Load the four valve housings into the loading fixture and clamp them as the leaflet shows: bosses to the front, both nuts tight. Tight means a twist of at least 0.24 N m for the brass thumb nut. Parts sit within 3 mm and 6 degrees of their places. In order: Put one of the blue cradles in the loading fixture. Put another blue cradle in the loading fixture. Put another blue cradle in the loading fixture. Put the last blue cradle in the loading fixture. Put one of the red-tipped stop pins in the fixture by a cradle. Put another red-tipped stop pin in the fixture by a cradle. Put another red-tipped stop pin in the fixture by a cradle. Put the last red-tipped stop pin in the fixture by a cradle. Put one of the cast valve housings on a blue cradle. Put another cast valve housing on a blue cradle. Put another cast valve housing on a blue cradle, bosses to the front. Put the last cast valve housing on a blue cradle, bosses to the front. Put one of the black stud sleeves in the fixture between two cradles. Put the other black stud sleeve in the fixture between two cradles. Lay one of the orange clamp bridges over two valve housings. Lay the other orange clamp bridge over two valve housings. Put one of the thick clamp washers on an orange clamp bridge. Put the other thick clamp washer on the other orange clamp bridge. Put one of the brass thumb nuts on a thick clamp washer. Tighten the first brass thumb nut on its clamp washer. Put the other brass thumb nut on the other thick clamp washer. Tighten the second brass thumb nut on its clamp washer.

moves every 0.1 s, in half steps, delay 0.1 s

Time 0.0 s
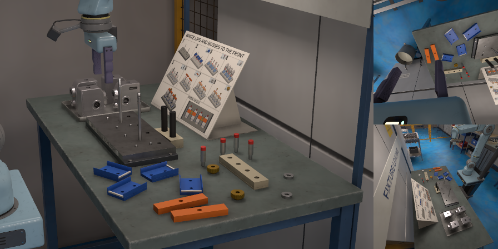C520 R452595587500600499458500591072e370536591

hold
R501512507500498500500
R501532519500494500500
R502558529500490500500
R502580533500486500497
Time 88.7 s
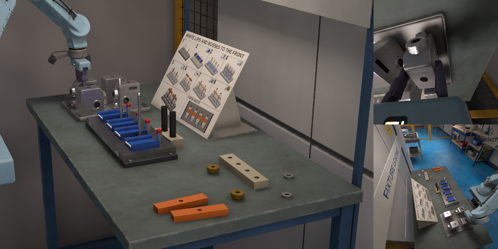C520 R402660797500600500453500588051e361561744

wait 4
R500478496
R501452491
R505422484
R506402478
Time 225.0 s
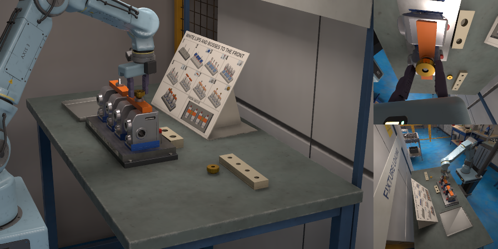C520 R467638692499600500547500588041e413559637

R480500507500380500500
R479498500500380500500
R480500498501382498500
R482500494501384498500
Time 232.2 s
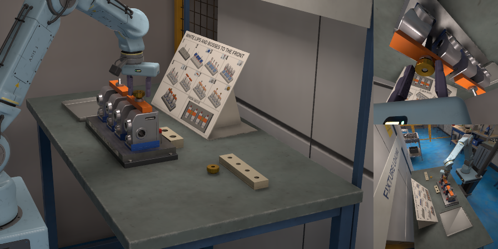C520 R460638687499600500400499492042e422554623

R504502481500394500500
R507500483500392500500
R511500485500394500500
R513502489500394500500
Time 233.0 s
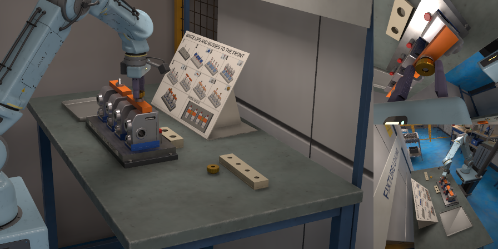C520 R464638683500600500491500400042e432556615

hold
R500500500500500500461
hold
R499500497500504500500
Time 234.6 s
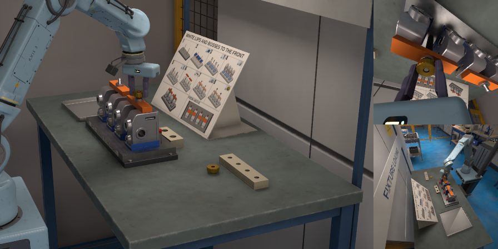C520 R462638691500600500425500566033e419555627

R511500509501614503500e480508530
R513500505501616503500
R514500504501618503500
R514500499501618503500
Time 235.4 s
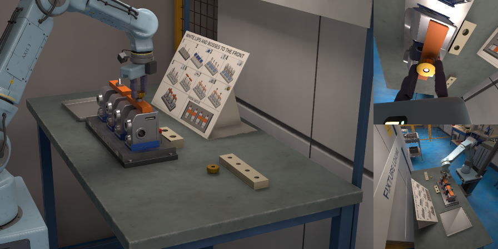C520 R468639690500600501580500560033e412559638

R505500484499620502500
R500500484499616502500
R498500483499620502500
R494500483499620502500
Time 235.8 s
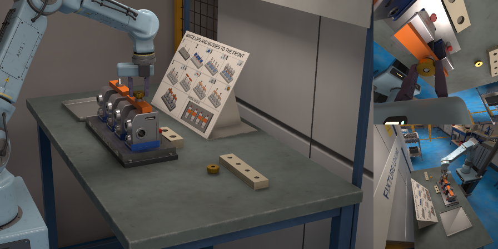C520 R469639687500600500599500487033e406560642

R490500485501618503500
R492500491501584503500
R495500497501536503500
R497500501501508503500
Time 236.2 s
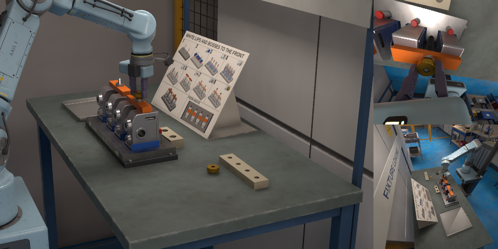C520 R468639685501600500574500433033e401561645

R497500501
R497500501501500503510
R500500500501500503508
R502498497502498501500
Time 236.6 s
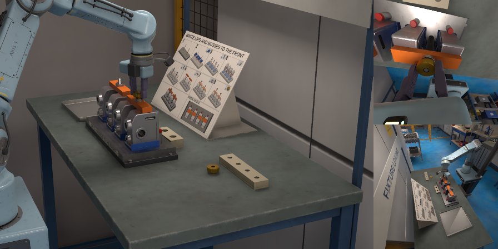C520 R468639685500600500574500433041e401561645

R506498501500464500500
R508500509500416500500
R509500517500388500500
R505500519501380498500
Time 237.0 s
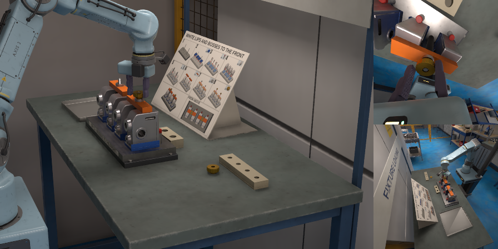C520 R469638687500600500599501489041e406560642

R501500519501382498500
R495500520500382500500
R490500517500380500500
R487500515501380498500
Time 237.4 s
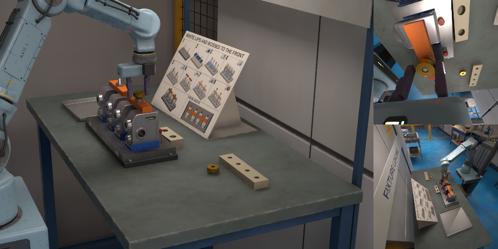C520 R468639691499600501570500571041e412559638

R484500512501382498500
R482500508500382500500
R482500503498382499500
R482500499501384498500
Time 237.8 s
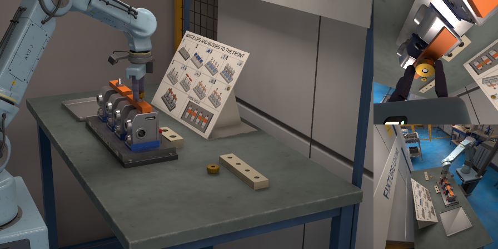C520 R464638693499600500489500599041e416558634

R480500495500384500500
R483500490500384500500
R485500489501386498500
R487500486501388498500
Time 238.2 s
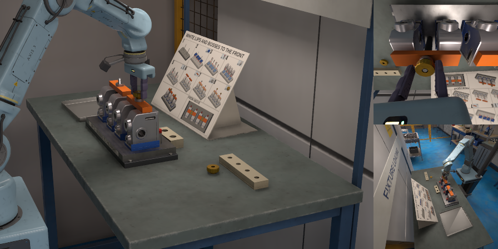C520 R461638690499600500417499556041e419555628

R491500483500388500500
R497500482500390500500
R501500482500392500500
R504500481500394500500
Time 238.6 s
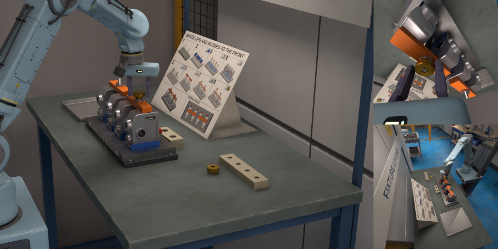C520 R460638687499600500401499487041e423554622

R506500482501394498500
R509500484501394498500
R511500488500394500500
R516502493500396500500
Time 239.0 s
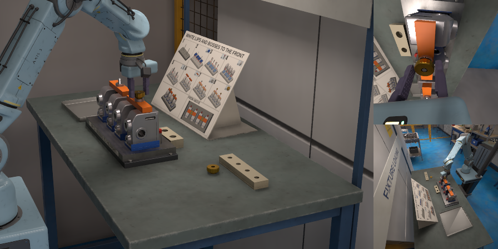C520 R462638684500600500439500420041e427554617

R516500496500396500500
R513500498500420500460
R507502500500460500500
hold
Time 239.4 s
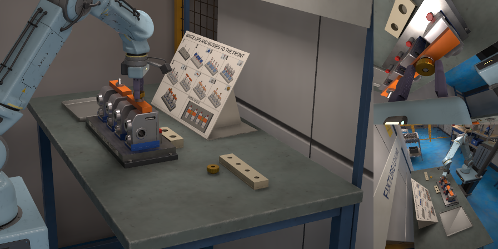C520 R464639684500600500492500400033e432556615

hold
hold
hold
R497500498500524500500
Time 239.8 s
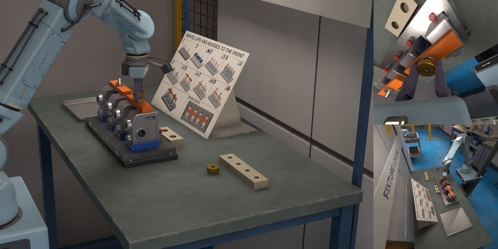C520 R464639684500600500490500400032e432556615

R490500501500566500500
R486500504499596502500
R487500506499608502500
R488500509500608500500
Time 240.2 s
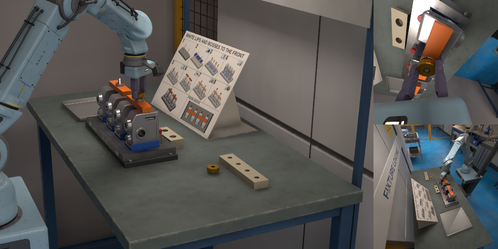C520 R462639685500600500428500430032e428555618

R491500511500610500500
R493500512499608502500
R496500514499606502500
R498500515499610502500
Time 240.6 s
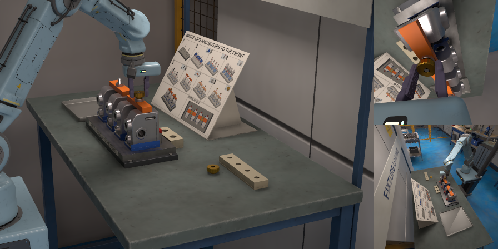C520 R461639688500600500400500504032e423554623

R501500514499610502500
R505500515499610502500
R507500511501612503500
R510500510501614503500
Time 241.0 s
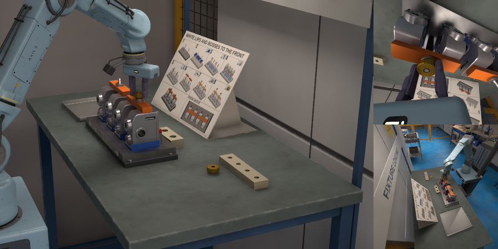C520 R462639691500600500428500569032e419556628

R512500507501616503500
R513500505501616503500
R515500502501616503500
R515500497502618501500e479508525
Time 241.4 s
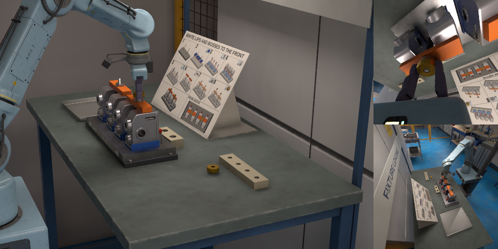C520 R465639692500600500518500598032e416557633

R515500495502620501500
R512500491502618501500
R510500487502618501500
R508500486499620502500
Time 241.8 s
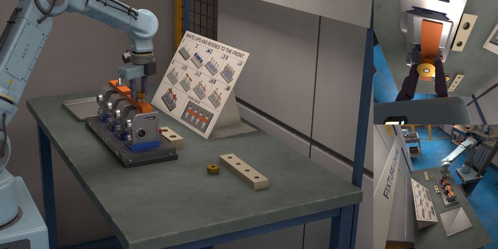C520 R468639690500600500582500558032e411559638

R505500484499620502500
R501500482501622503500
R497500482501622503500
R493500484499620502500
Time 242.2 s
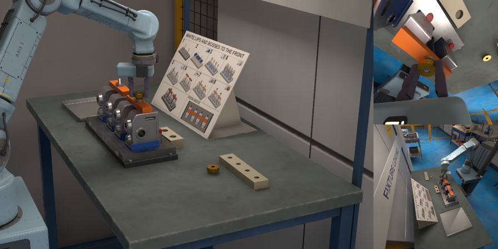C520 R469639687500600501596500473032e405560642

R492500486499598502500
R495498493499552502500
R497498498499520502500
hold
